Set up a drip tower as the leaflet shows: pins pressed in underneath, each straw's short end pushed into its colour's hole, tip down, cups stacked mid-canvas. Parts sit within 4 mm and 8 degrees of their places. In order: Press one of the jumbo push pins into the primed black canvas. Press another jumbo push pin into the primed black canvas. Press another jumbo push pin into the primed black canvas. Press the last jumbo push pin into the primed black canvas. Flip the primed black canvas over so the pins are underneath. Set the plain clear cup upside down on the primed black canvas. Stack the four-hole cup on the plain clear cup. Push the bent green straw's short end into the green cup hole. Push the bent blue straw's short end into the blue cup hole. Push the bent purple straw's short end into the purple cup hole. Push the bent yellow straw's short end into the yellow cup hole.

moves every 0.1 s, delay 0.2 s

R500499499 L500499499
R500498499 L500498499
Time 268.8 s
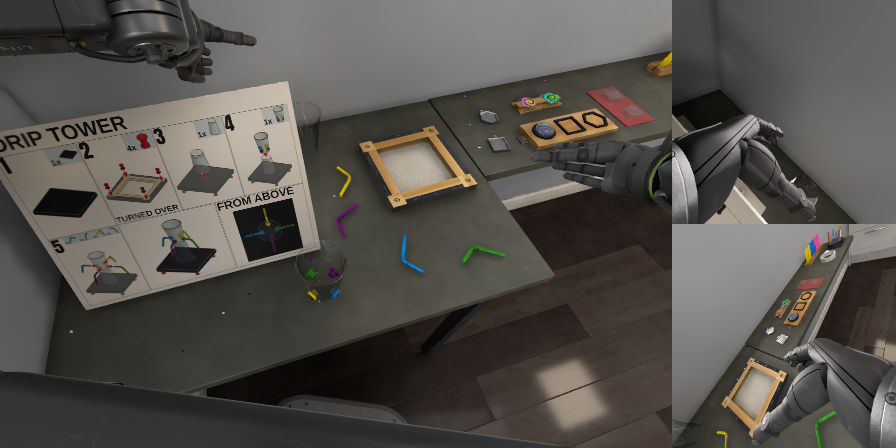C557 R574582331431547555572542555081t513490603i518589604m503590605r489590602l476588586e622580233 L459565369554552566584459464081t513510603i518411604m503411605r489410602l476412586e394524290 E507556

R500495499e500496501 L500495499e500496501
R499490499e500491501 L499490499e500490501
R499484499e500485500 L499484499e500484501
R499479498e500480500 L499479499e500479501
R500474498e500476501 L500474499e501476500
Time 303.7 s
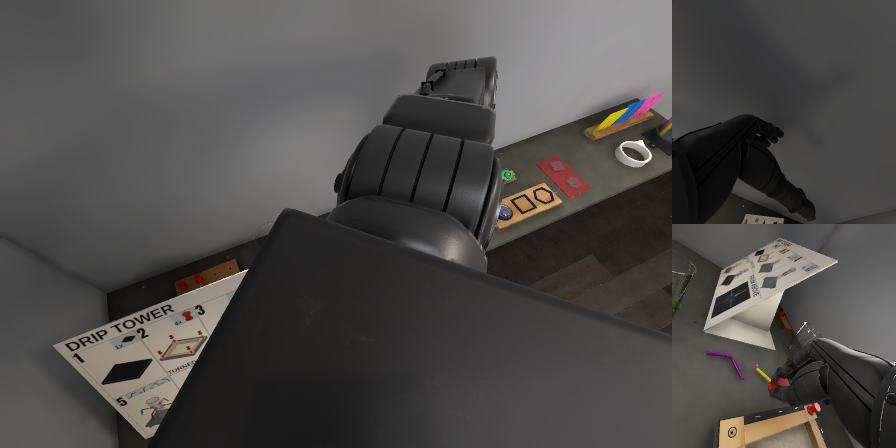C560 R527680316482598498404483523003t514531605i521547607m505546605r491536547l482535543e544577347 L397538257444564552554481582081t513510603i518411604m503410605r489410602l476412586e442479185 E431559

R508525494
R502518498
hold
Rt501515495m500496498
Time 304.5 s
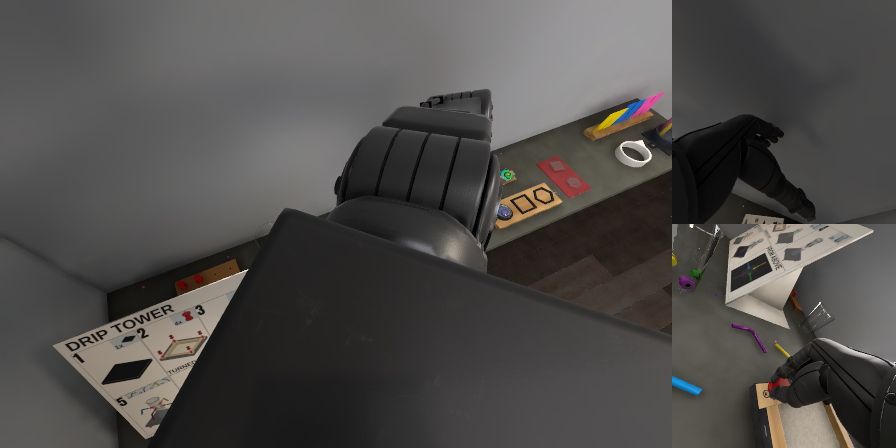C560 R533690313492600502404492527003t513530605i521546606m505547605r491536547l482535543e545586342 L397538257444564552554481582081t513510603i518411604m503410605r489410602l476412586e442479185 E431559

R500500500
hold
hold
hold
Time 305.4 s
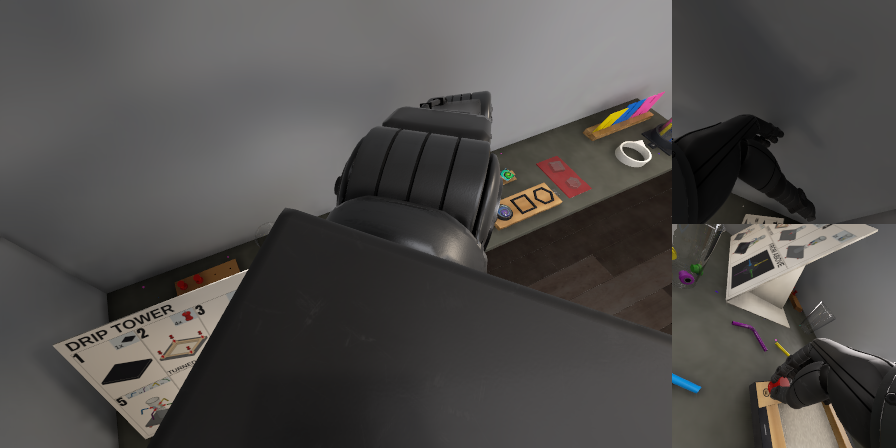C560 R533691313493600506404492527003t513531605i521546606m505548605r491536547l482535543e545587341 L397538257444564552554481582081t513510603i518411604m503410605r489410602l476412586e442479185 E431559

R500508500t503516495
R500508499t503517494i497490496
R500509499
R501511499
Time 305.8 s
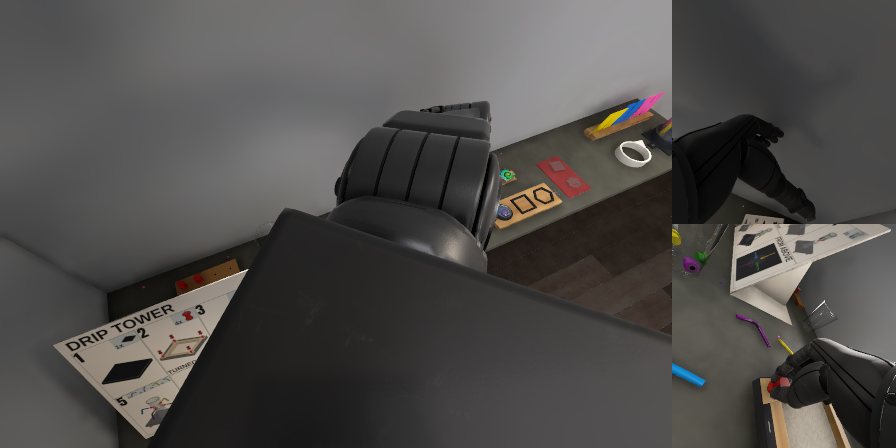C560 R533694313495599510404492526003t513531605i521546606m505547605r491536547l482535543e545589340 L397538257444564552554481582081t513510603i518411604m503410605r489410602l476412586e442479186 E431559

R501512499t501517494i497491497m500493497
R501509499
hold
hold
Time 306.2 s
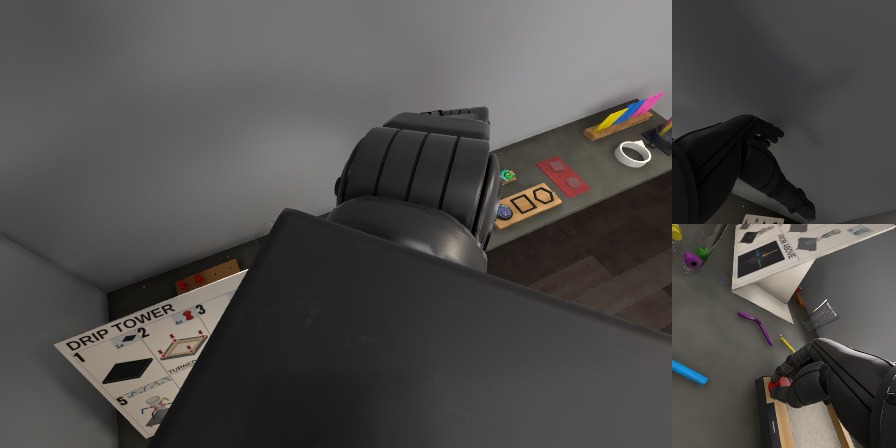C560 R533695313495599511404492526003t513531605i521545606m505547605r491536547l482535543e545591339 L397538257444564552554481582081t513510603i518411604m503410605r489410602l476412586e443479186 E431559

hold
R501503499
R501499499t501513496i498493498m500494499
R500498499t500504499i499497499m500498499
R500499499t500499500i500500499m500500499
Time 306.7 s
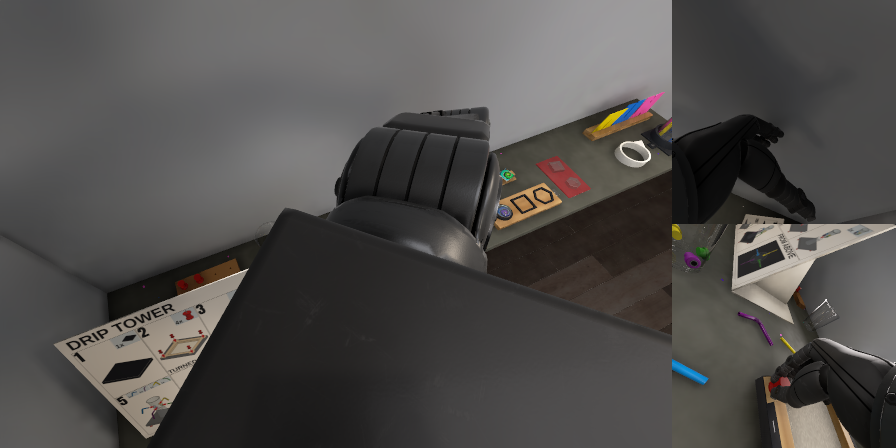C560 R533695313495599511404492526003t513531605i521546606m505548605r491536547l482535543e545590339 L397538257444564552554481582081t513510603i518411604m503410605r489410602l476412586e443479186 E431559

Rt500498500i499501500m500501499
Rt500498500i499502500m500502500
Rt500498500i499502500m500502500
Rt500495499i500507499m500506499r500499501l500500501
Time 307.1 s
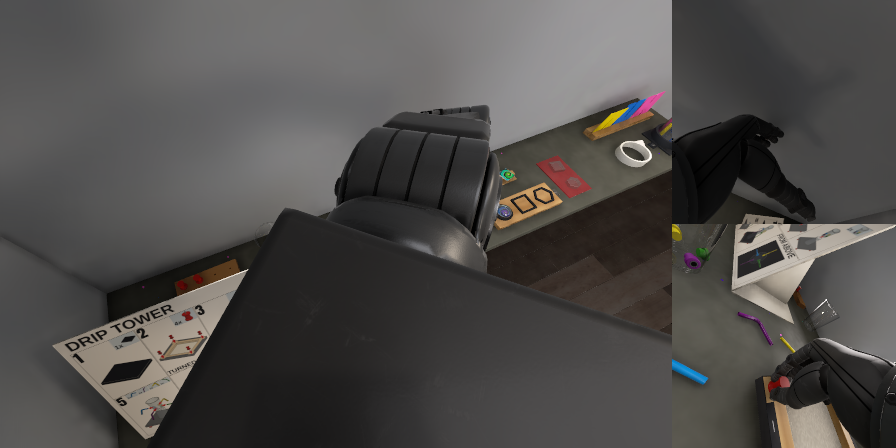C560 R533695312495599510404493526007t513529605i522548606m505549605r491536547l482535543e545590339 L397538257444564552554481582081t513510603i518411604m503410605r489410602l476412586e442479185 E431559

Rt500491499i499513498m500513499r500498503l500499501
Ri499511499m500511500r500499505l500499503
Ri499506500m500505501r500499504l501498504
Rm500499501l501499505
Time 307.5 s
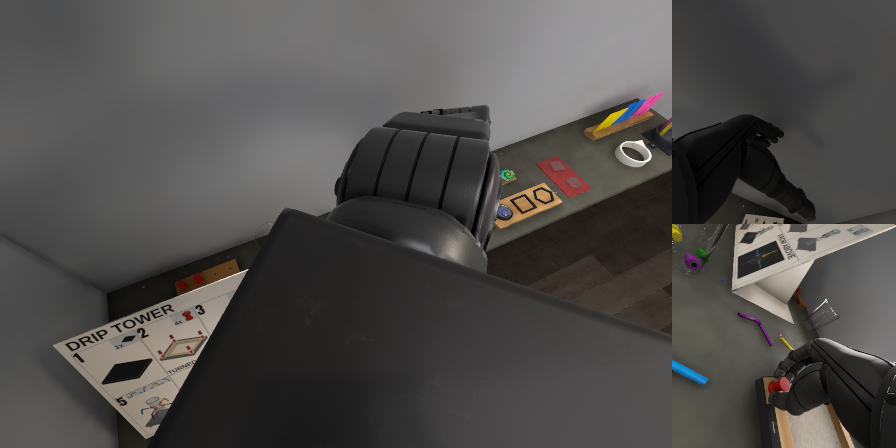C560 R533695312495599510404492526022t513523605i521556605m505558604r491534549l482534544e545590339 L397538257444564552554481582081t513510603i518411604m503410605r489410602l476412586e442479185 E431559

Rr500500502
R500499499i500499500r500500502l500500503
R499493499
R498487500r500500502
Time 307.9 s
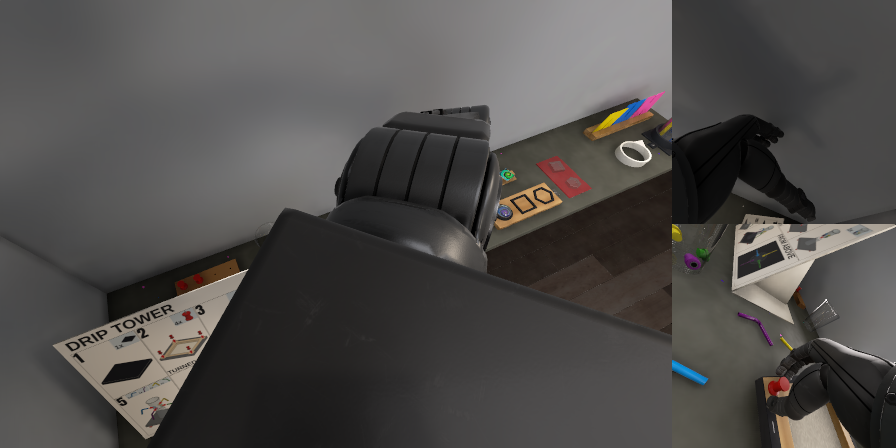C560 R533695312495599510404492526028t512519604i520560605m505560605r492534553l482533549e545590339 L397538257444564552554481582081t513510603i518411604m503410605r489410602l476412586e442479185 E431559

R498484500
R498482500500500501500
R494475503500499503500t501505499i500498499m500498499
R487467509499498506500t500501500i500499500m500499500
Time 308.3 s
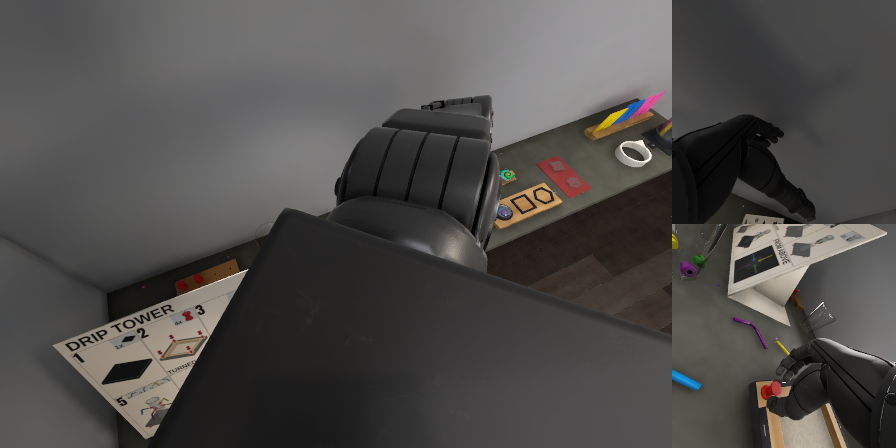C560 R532691313495599510404493526027t512519604i520559605m505560605r492534555l482533550e545587341 L397538257444564552554481582081t513510603i518411604m503410605r489410602l476412586e442479185 E431559

R474468519497495512500t500504500i500498500m500498500
R462474528496492517500t501508498i499496499m500496499r500500498l500500498
R455479534496490521500t500499500i500501500m500500501r500500501l501500500
R453481536496490522500i500502501m500501501r500500501
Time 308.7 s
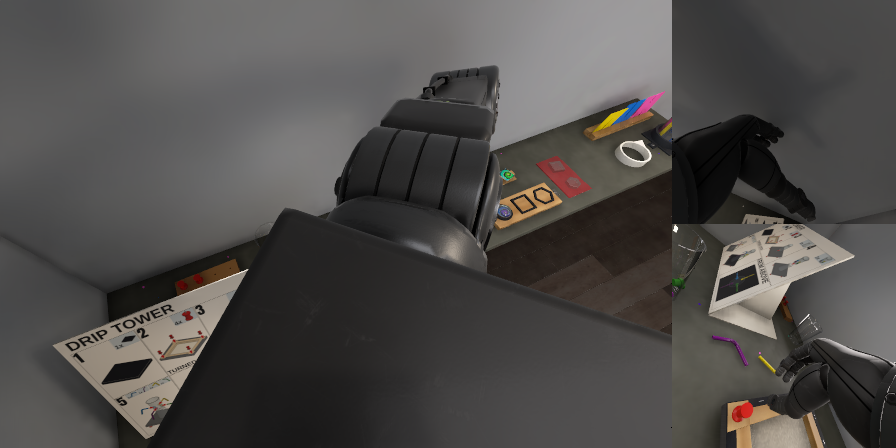C560 R526680317486599508404484523023t513522604i520557605m505558605r492534555l482533550e545579345 L397538257443564552554481582081t513510603i518411604m503410605r489410602l476412586e442479186 E431559

R452481536496490522500m500502501l500500501
R452481536496490521500e488495507
R451482535496490521500
R451482534496490521500
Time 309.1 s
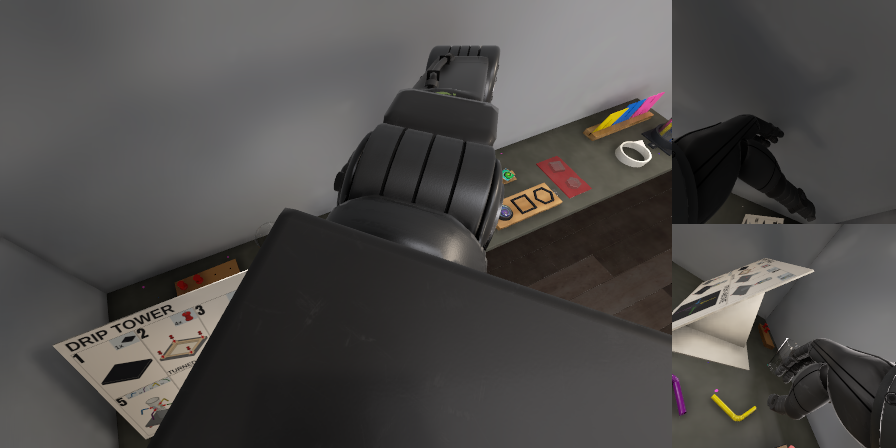C560 R508673330460592500409460513024t513521604i520559606m505558606r492534556l482533550e543573349 L397538257444564552554481582081t513510603i518411604m503410605r489410602l476412586e442479185 E431559

R448482531497489518500
R445483525498488514500
R441483514500487507500
R439484504503486500500
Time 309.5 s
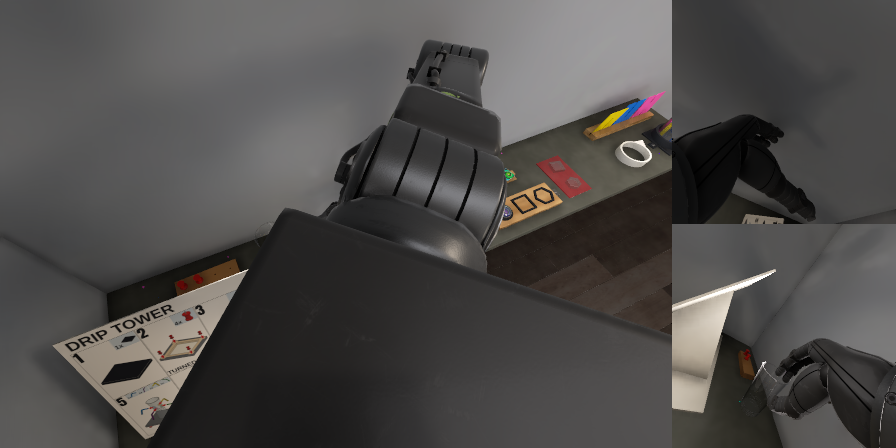C560 R489667341440580489420440503025t513521604i520559606m505558606r492534556l482533550e538573350 L397538257444564552554481582081t513510603i518411604m503410605r489410602l476412586e442479185 E431559

R437485495505486494500
R436488489507486490500
R436493484508488487500
R436498481508490485500
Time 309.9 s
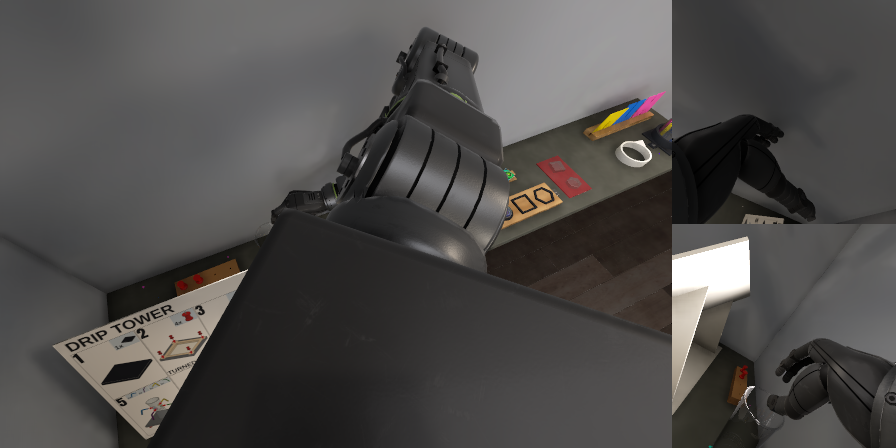C560 R467662343444580481420441488025t513521604i520559606m505558606r492534556l482533550e534572352 L397538257444564552554481582081t513510603i518411604m503410605r489410602l476412586e443479185 E431559

R438506480508494483500
R439513479508497482500
R442521479508501481500
R443526478508504481500
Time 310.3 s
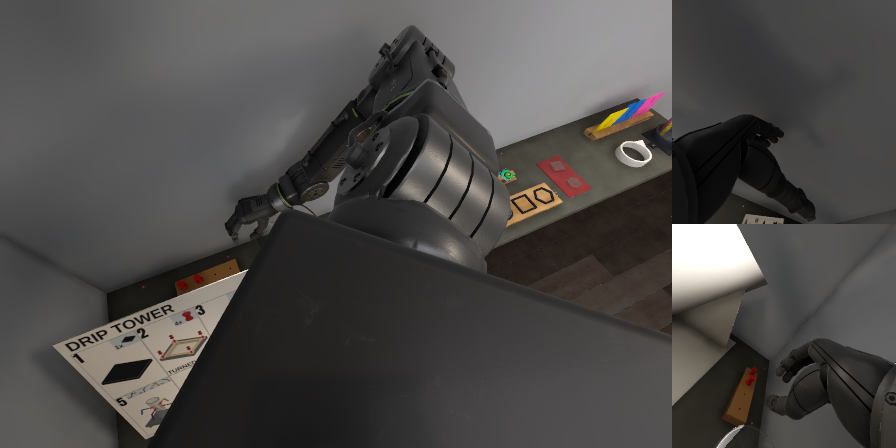C560 R445663337462591483413459474025t513521604i520558606m505558606r492534556l482533550e526573354 L397538257443564552554481582081t513510603i518411604m503410605r489410602l476412586e443479185 E431559

R444528478508505481500
R446529478508505481500
R452529481507505483500e436519477
R461530484506504486500
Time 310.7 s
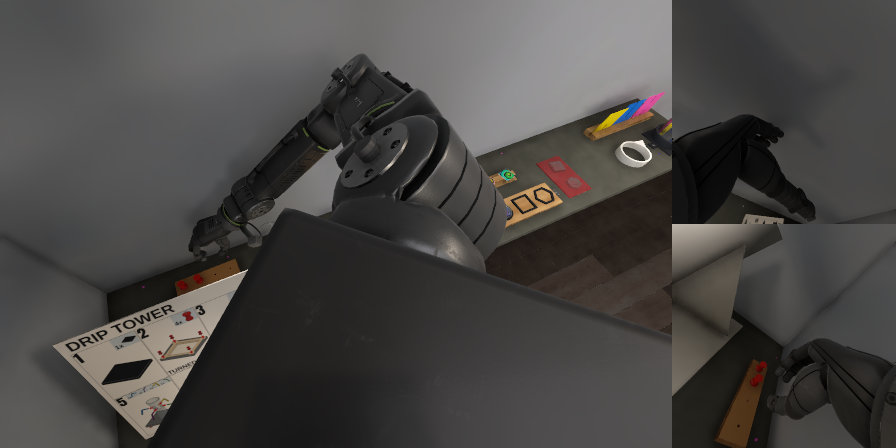C560 R425673330484598493405482474025t513521604i520558606m505558606r492534556l482533550e509581351 L397538257443564552554481582081t513510603i518411604m503410605r489410602l476412586e443479185 E431559

R477531489504502491500
R489530494
R497520498
R500509499
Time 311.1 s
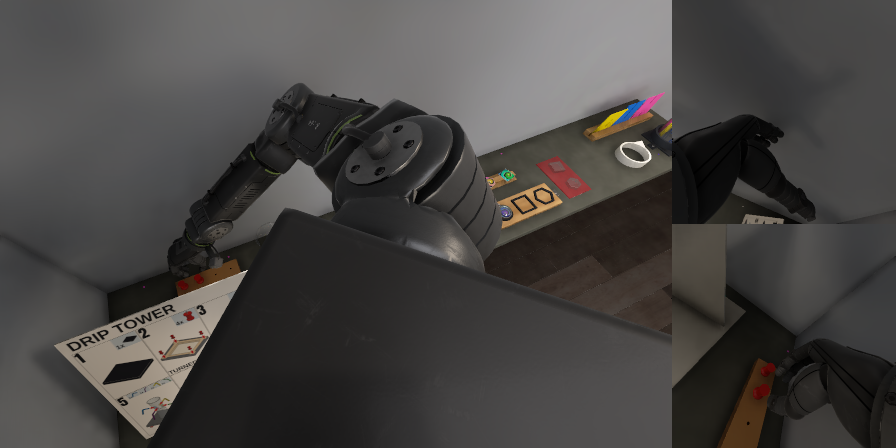C560 R413684325500600499403499478025t513521604i520559606m505558606r492534556l482533550e488587343 L398538257444564552554481582081t513510603i518411604m503410605r489410602l476412586e444479185 E431559

hold
hold
hold
hold
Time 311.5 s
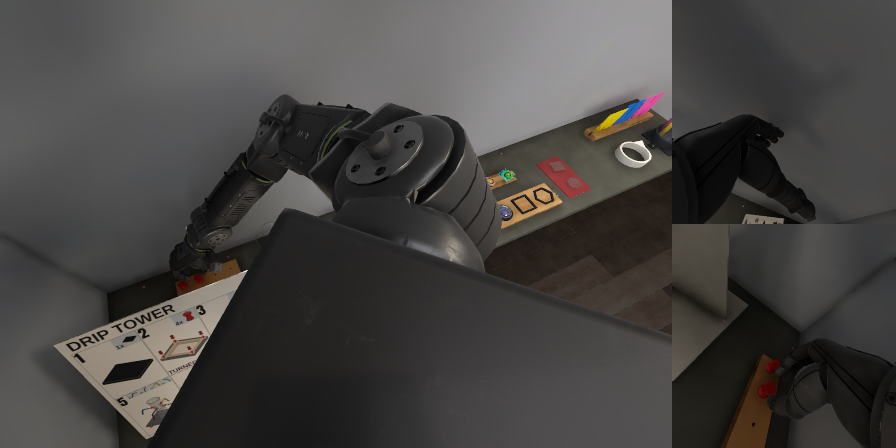C560 R412688325500600499403500478025t513521604i520559606m505558606r492534556l482533550e484589340 L397538257444564552554481582081t513510603i518411604m503410605r489410602l476412586e443479185 E431559

hold
R502499498
hold
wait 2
R501503498
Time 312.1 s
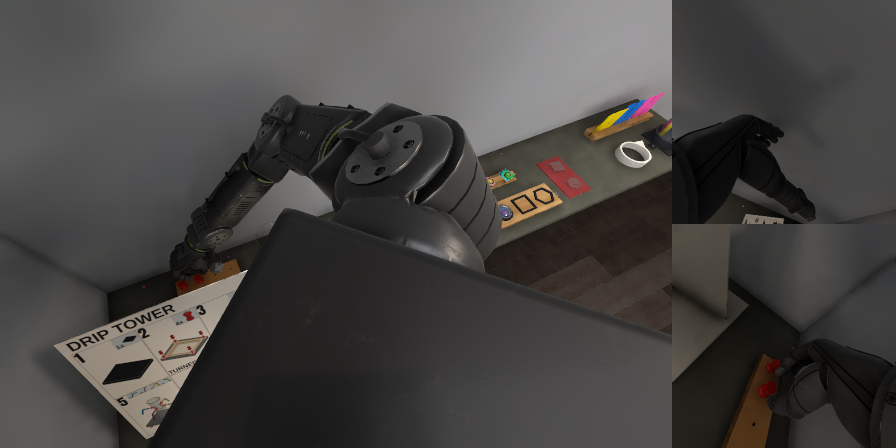C560 R413688325500600499403500478025t513521604i520559606m505558606r492534556l482533550e484589340 L397538257444564552554481582081t513510603i518411604m503410605r489410602l476412586e443479185 E431559

R501508498
R501511498
R501511499
R501510498
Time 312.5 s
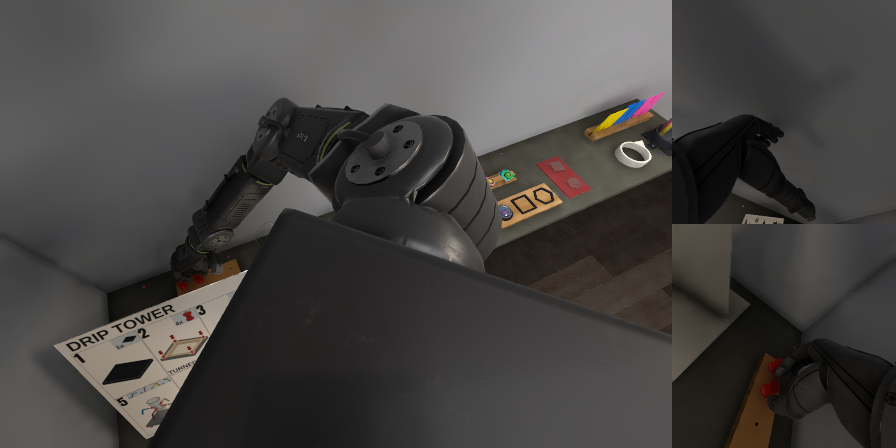C560 R413690325500600499403500478025t513521604i520559606m505558606r492534556l482533550e483590339 L397538257444564552554481582081t513510603i518411604m503410605r489410602l476412586e443479185 E431559

R501509499t500502500i500495499m500496499
R500506499t500504500i500493499m500494499
Rm500495500
Rt500504500i500496500m500496500
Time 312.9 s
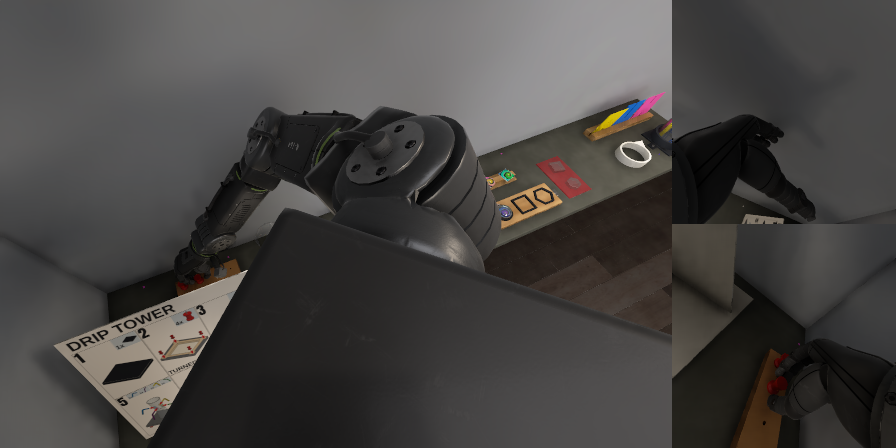C560 R413694325500600499403500478022t513522604i520556605m505556605r492534556l482533550e480591336 L397538257444564552554481582081t513510603i518411604m503410605r489410602l476412586e443479185 E431559

Rt500503500i500496500m500496500
Rt500503500i500496500m500495500
Rt500503500i500496500m500495500
Rt500504500i500496500m500495500
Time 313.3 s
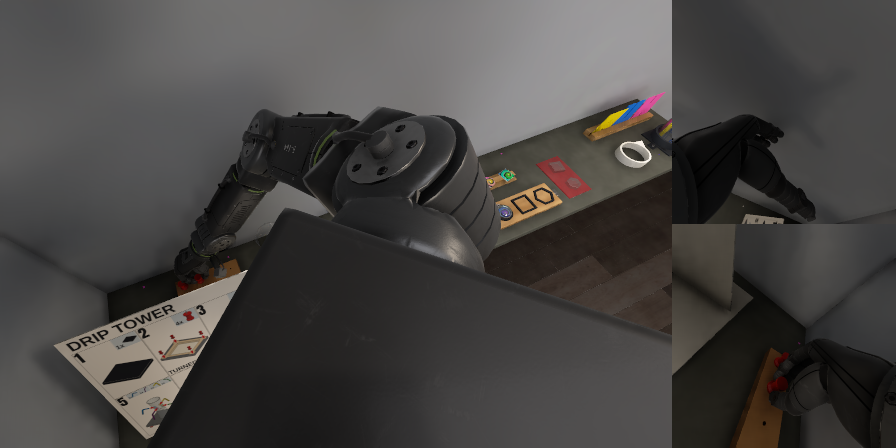C560 R413695325500600499403500478012t513526604i520550605m505550605r492534556l482533550e479591335 L397538257444564552554481582081t513510603i518411604m503410605r489410602l476412586e443479185 E431559

Rt500502500i500498500m500495500
Rt500501500m500499500
Rt501506498i499497499m500498498r500500499l500500499
Rt501512496i499495498m499496497r500500497l501500498
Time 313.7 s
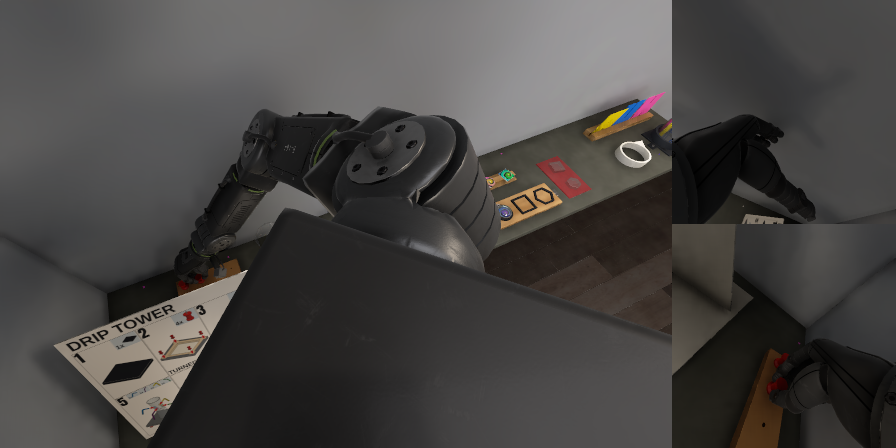C560 R413695325500600499403500478007t513527605i520548606m506546606r492534556l482533550e479591335 L397538257444564552554481582081t513510603i518411604m503410605r489410602l476412586e443479185 E431559

R502498498t501510497m499496498
R502490498i499494498l501500498
R503480498m500496498r500500498l501500498
R507468500500500502500m500496498r500500498
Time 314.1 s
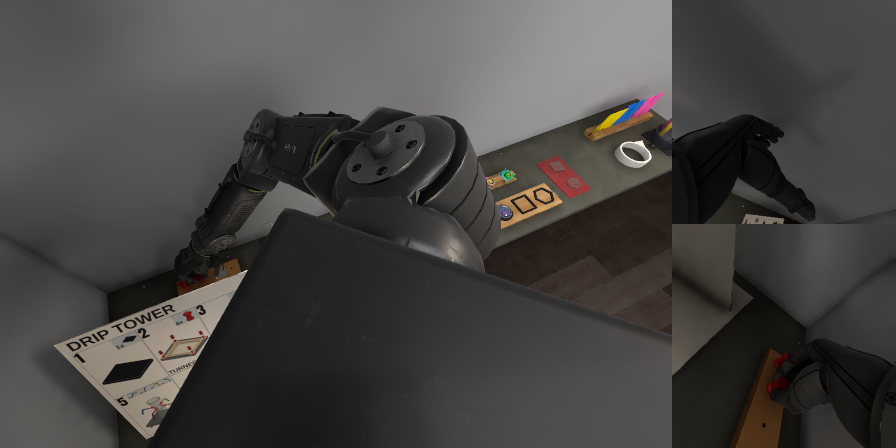C560 R413695325500600499403500478005t513529604i520547605m505546605r492534553l482533548e479591335 L397538257444564552554481582081t513510603i518411604m503410605r489410602l476412586e443479185 E431559

R515460505500499506500t501510497r500500498l500500498
R529458512499498513500t501511496i498493497m500495498r500500498l500500498
R542461518498498518500t501512496r500500498
R550464521498497522500r500500498l500500498
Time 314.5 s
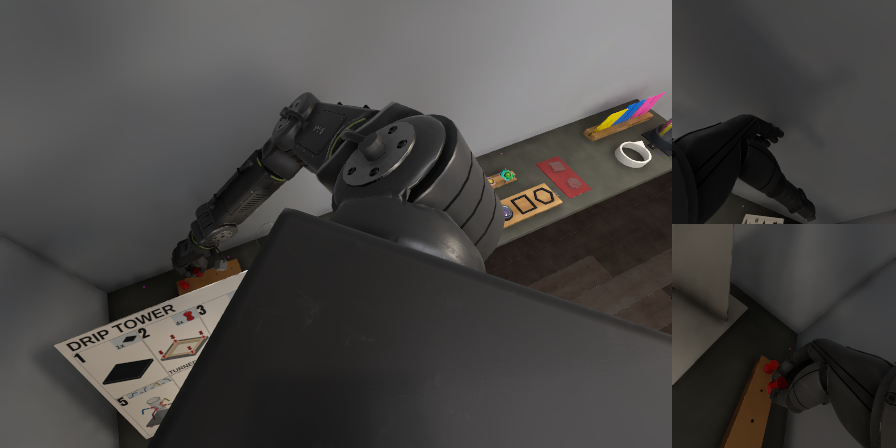C560 R416684326496600500403496477004t513529604i520547605m505545605r492534551l483533546e490590342 L398538257444564552554481582081t513510603i518411604m503410605r489410602l476412586e444479185 E431559

R553466523498496523500r500501498l500501498
R554467523499496523500
R554469522499496523500
R556472520500497523500
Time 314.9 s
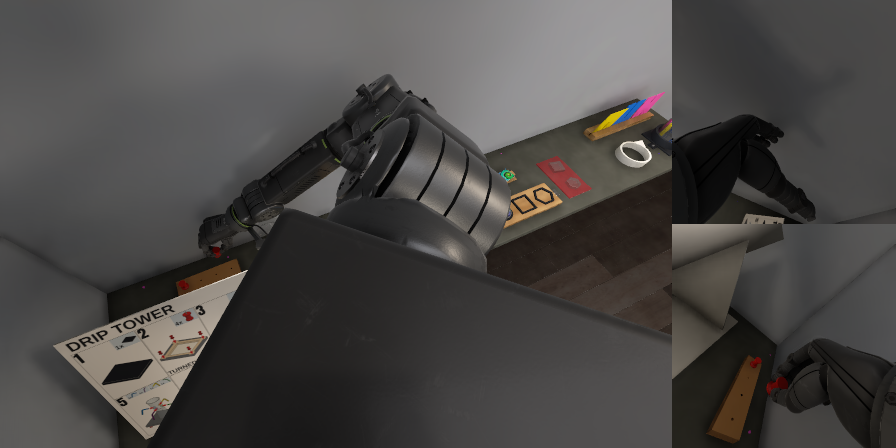C560 R431671334471596497408471474004t513529604i520547605m505545605r492534548l482534544e517587348 L397538257444564552554481582081t513510603i518411604m503410605r489410602l476412586e443479185 E431559

R558477519502497523500r500501499l500501499
R561485515505499522500
R564493512507501520500
R565502509508504517500e518494496
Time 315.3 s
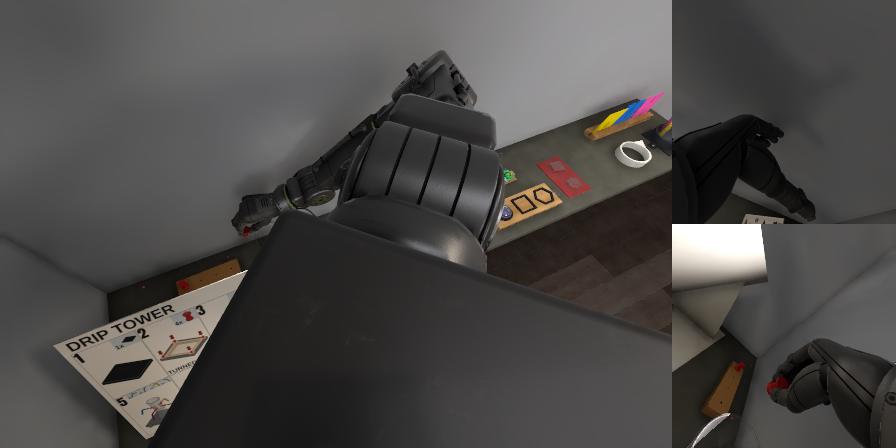C560 R450661342446584497420448470004t513529604i520547605m505545605r492535548l482534543e535579349 L397538257444564552554481582081t513510603i518411604m503410605r489410602l476412586e443479185 E431559

R565508508508506512500
R564511509505510506500
R564513510501513500500
R562514512496516495500
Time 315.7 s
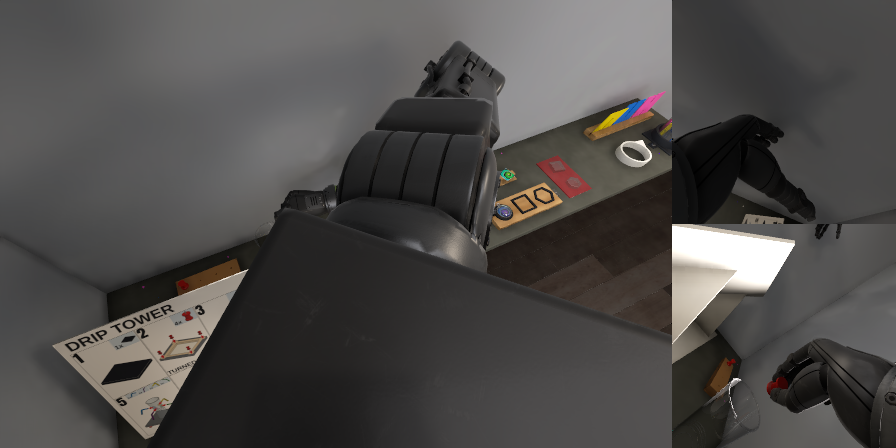C560 R472661346432573507430437468004t513529604i520547605m505545605r492535547l482535542e542575348 L397538257444564552554481582081t513510603i518411604m503410605r489410602l476412586e443479185 E431559

R561515514493519490500
R560515515490520488500
R560515515489521486500
R560515516489521486500
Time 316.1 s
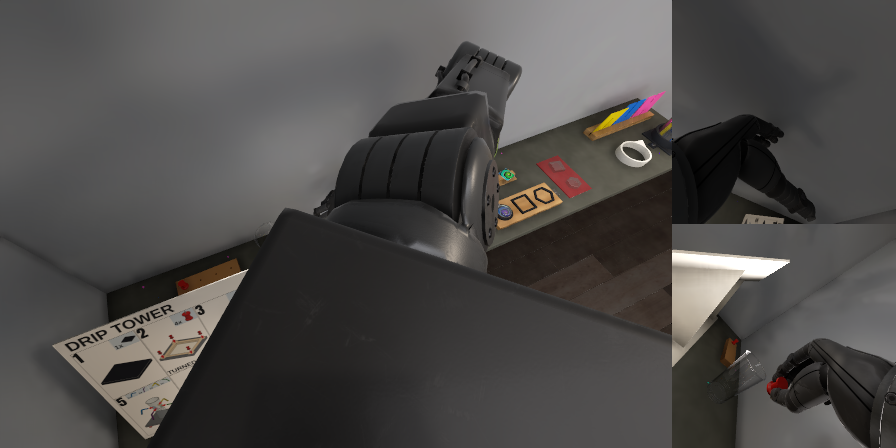C560 R493666351439578516421441485004t513529604i520547605m505545605r492535547l482535542e547573347 L397538257444564552554481582081t513510603i518411604m503410605r489410602l476412586e442479185 E431559

R560515516489521486500
R560515516490521486500
R560515516489522485500
R560515517489522485500
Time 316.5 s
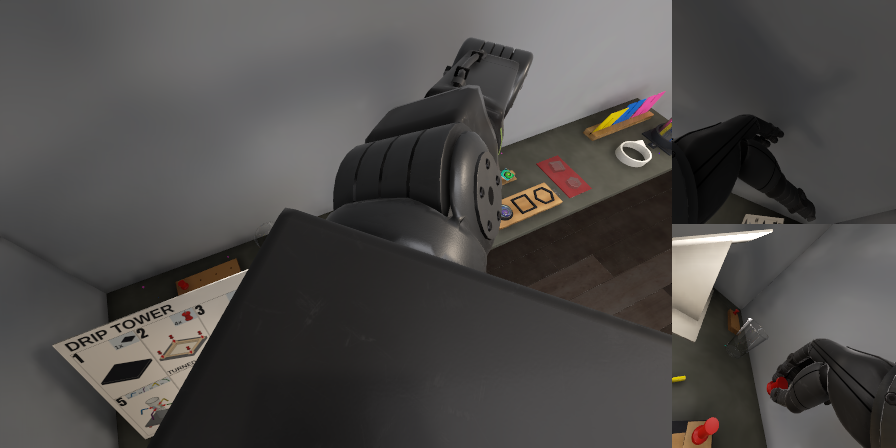C560 R514672357457589517412454513004t513529604i520547605m505545605r492535547l482535542e550571346 L397538257444564552554481582081t513510603i518411604m503410605r489410602l476412586e442479185 E431559

R560515517489521485500
R559515517490521486500
R557516516490520486500
R548518513492517488500
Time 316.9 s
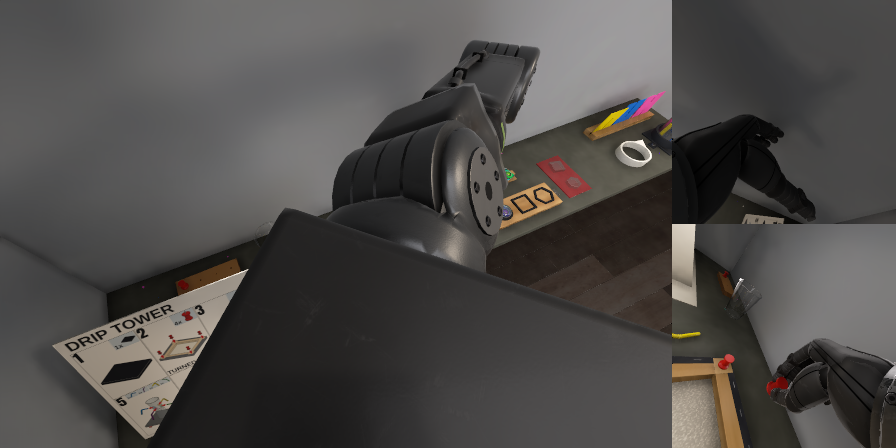C560 R535678363477596512412474541004t513529604i520547605m505545605r492535547l482535542e552570345 L397538257444564552554481582081t513510603i518411604m503410605r489410602l476412586e442479185 E431559

R537521510494513491500
R522524505497508494500
R511525501
R504518499
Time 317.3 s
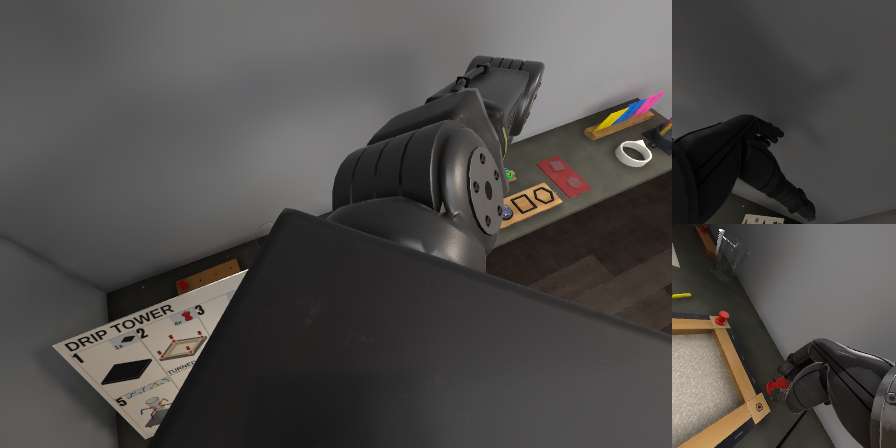C560 R551684368491599505419489558004t513529604i520547605m505545605r492535547l482535542e554573342 L397538257444564552554481582081t513510603i518411604m503410605r489410602l476412586e442479185 E431559

R501509499
hold
hold
hold
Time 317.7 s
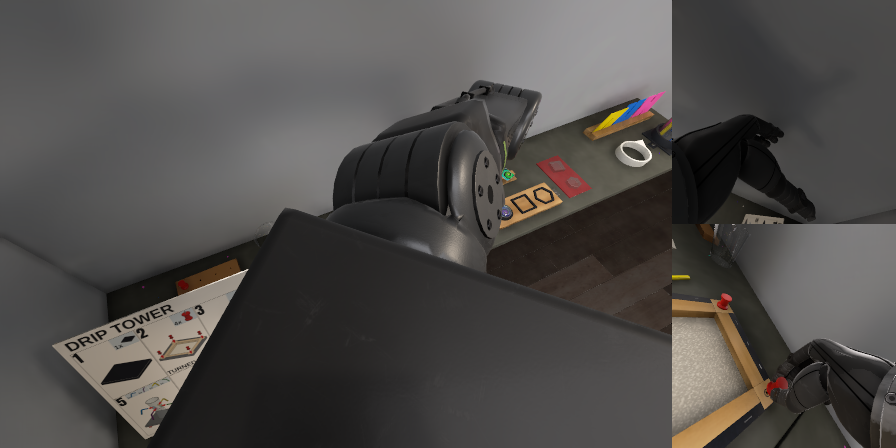C560 R552690368493600505420491560004t513529604i520547605m505545605r492535547l482535542e555580338 L397538257444564552554481582081t513510603i518411604m503410605r489410602l476412586e442479185 E431559

R501501500501500499500
R501503501
R500505501501500499500
R500507500
R499507500
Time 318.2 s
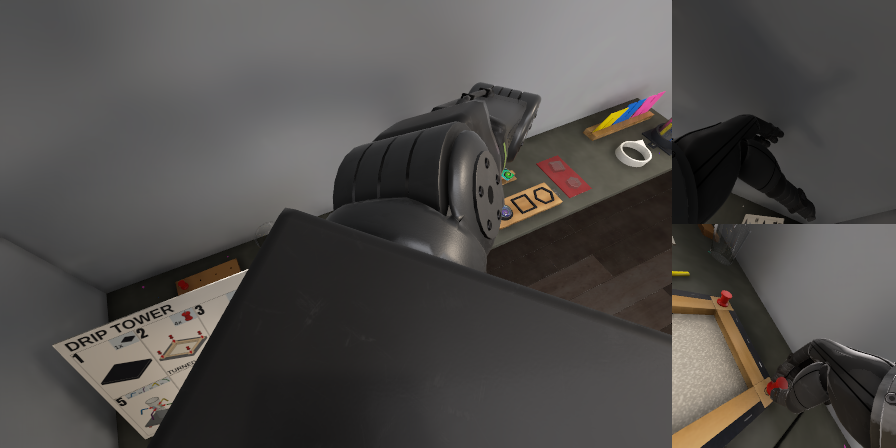C560 R553691368494600506420491560004t513529604i520547605m505545605r492535547l482535542e555581338 L397538257444564552554481582081t513510603i518411604m503410605r489410602l476412586e442479185 E431559

R500507499
R500508499
R501509499
R500511499
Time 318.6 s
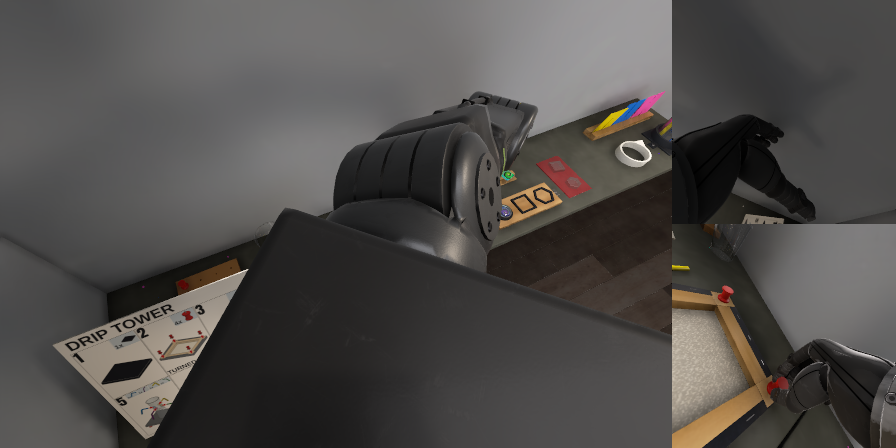C560 R553694369494600506420491560004t513530604i520547605m505545605r492535547l482535542e555584337 L397538257444564552554481582081t513510603i518411604m503410605r489410602l476412586e442479185 E431559

R500512498
hold
hold
hold
